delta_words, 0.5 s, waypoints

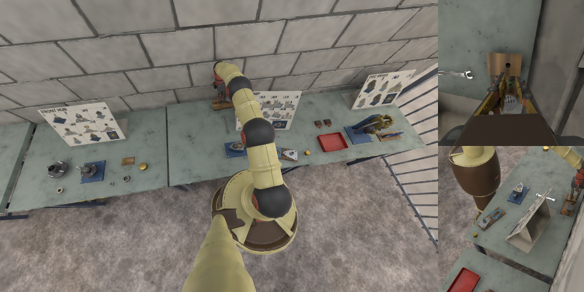R 8 953 804, 0 100 0, -30 0 95, 22. Base. Camera 1026, 0 93 37, 100 0 0

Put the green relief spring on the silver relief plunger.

R right 21 down 17 away 6 B501501500
